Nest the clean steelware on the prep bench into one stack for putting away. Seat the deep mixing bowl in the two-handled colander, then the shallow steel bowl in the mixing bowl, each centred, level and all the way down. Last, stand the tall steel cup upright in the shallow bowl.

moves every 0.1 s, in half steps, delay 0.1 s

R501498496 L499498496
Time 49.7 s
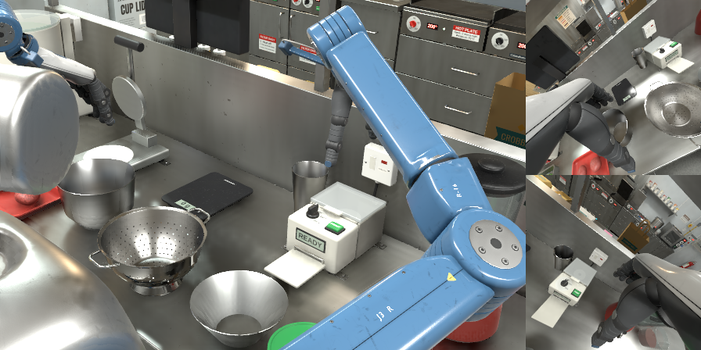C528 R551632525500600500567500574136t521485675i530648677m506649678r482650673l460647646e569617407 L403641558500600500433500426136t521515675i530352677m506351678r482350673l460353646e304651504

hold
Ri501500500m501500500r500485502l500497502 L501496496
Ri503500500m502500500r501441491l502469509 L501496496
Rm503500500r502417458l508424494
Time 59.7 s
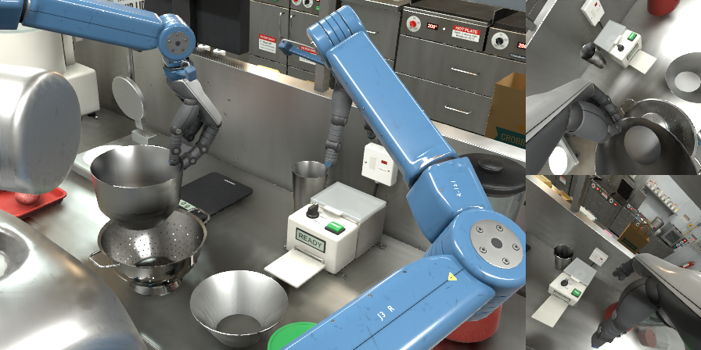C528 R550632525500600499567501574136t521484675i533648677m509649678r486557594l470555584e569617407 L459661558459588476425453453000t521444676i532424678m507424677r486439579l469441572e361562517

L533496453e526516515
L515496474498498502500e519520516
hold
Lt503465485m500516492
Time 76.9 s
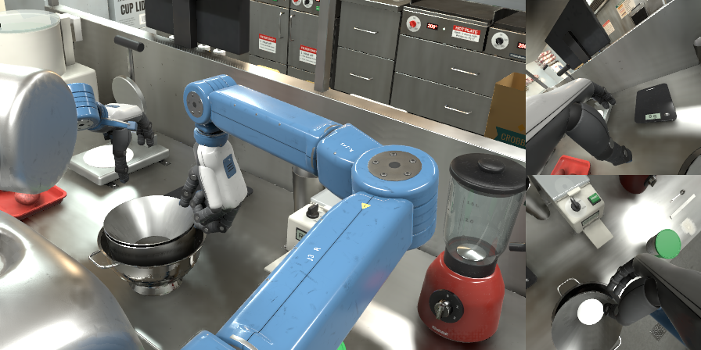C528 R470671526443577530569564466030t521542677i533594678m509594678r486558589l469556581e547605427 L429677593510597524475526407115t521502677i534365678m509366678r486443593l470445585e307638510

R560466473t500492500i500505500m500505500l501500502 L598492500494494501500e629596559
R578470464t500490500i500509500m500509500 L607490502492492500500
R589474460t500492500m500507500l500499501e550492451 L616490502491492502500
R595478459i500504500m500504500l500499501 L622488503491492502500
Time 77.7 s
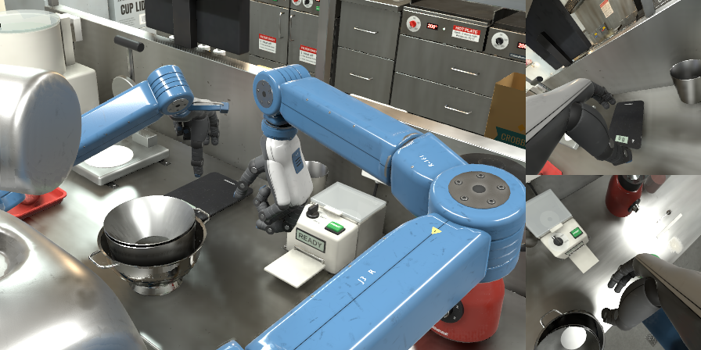C528 R503661513443576530568565466050t521531676i534602678m509602678r486557593l469555584e566601407 L473674595507599512485513402115t521502677i534365678m509366678r486443593l470445585e361664529

R556488474e522498470 L620494509494492499500e641490510
R534492482 L620496511494492499500e636484503
R514496490 L618500510494494499500e635480497
L617502514496494499500e632474491
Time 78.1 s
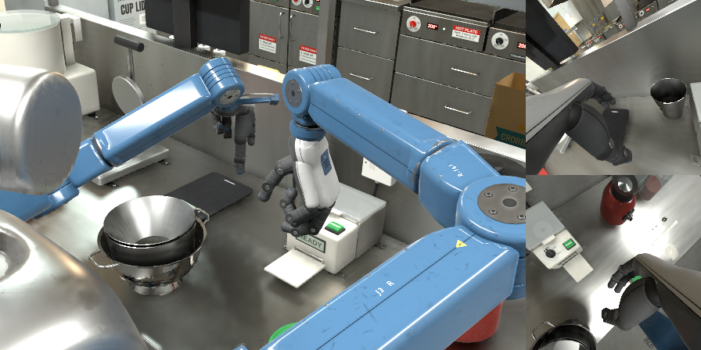C528 R513659509443576530568565466050t521531676i534602678m509602678r486557593l469555584e572600399 L498674597506600506490506401115t521502677i534365678m509366678r486443593l470445585e389662532

L617506516496494499500
R501498496 L617508518498494500500
L613508517498494498500
L597508516500494498500
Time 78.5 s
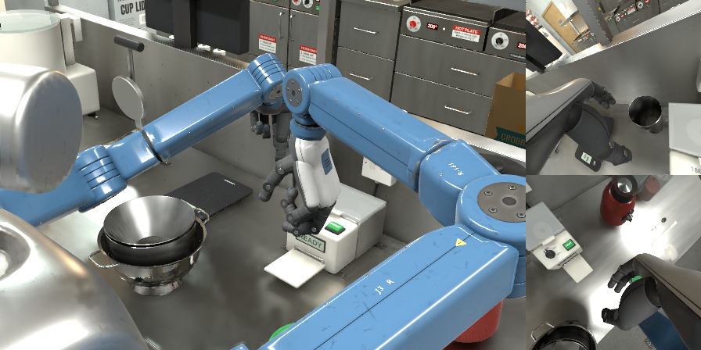C528 R513659509443577529569564466050t521531677i534602678m509602678r486557593l469555584e572600399 L522676601504600500494500400115t521502677i534365678m509366678r486443593l470445585e415656529

L571506512
L544502506503496496500
L518500503
hold
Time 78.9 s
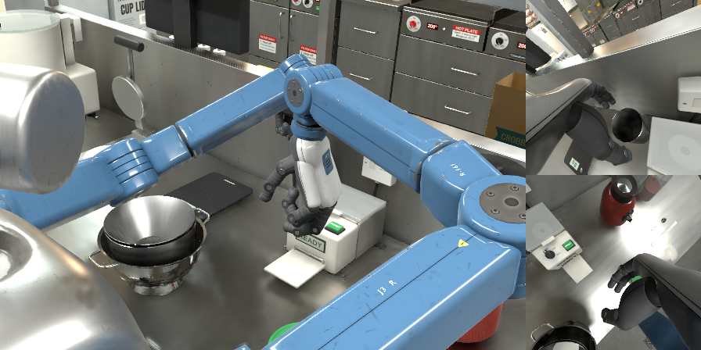C528 R514659509443577529569564466050t521531676i534602678m509602678r486557593l469555584e572600399 L535677603505600498497498400115t521502677i534365678m509366678r486443593l470445585e433649524

hold
hold
hold
hold
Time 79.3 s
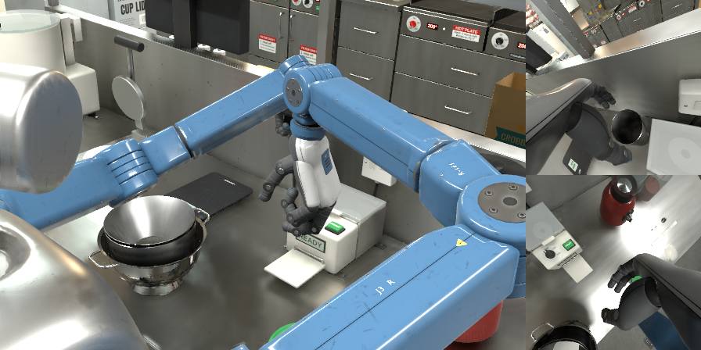C528 R513659509443577529569564466050t521531677i534602678m509602678r486557593l469555584e572600399 L535677603506600500497500400115t521502677i534365678m509366678r486443593l470445585e433649523

L500496498
L500496498
hold
hold
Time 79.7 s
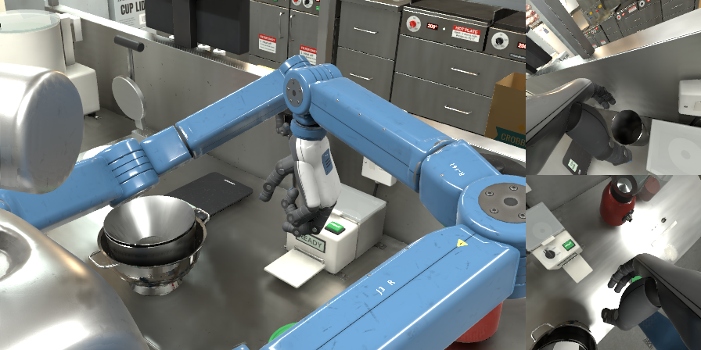C528 R514659509443577529569564466050t521531677i534602678m509602678r486557593l469555584e572600399 L536677604506600500497500400115t521502677i534365678m509366678r486443593l470445585e433649523

R500498498 L503512496502502500500
L504530499502506502500
L506548499500508502500
L506552501500506500500i500501500m500502500
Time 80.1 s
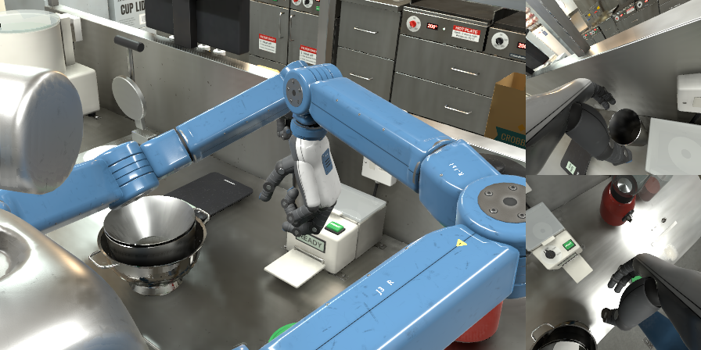C528 R514659509443577529569564466050t521531677i534602678m509602678r486557593l469555584e572600399 L536681604505600500494500400115t521502677i534365678m509366678r486443593l470445585e433650523

L504548499i500499500m500501500
R499498496 L502538498502502500500t501493501i500503500m500504500r500499499l500499499
L501530496t501500500i500501500m500501500r500500501l500499500e505506495
L499524496t501500500i500499500m500501500r500500501
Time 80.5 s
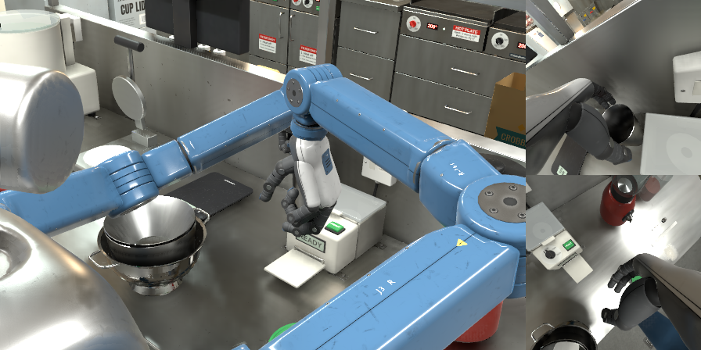C528 R514659509443577529569564466050t521531677i534602678m509602678r486557593l469555584e572600399 L537691604504600500492500400109t521498677i534367678m509368678r486443593l470444584e433655522

L496510497500500498500t500492501i500504501m500505500r500500498l501500498
Lt500501500i500501500m500499500r499500500l500501500
Lt500501500i500499500m500500499
Lt500495500i500502500m500503500r500499498l500500498
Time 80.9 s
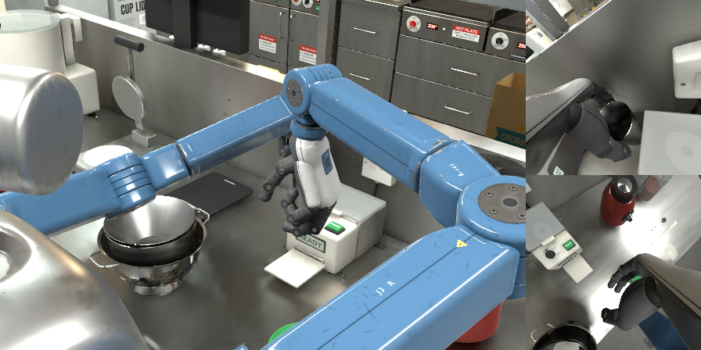C528 R514659509443577529569564466050t521531677i534602678m509602678r486557593l469555584e572600399 L537694604505600500491500400107t522497678i534368679m509370678r486443593l470445584e431656522

Lt500501499i500501499m500499500r500500501l501500500
Lt500498500i500501500m500501500r500499500l501500500
Lt500505499m500497500r500500502l500500502
Ll500500501
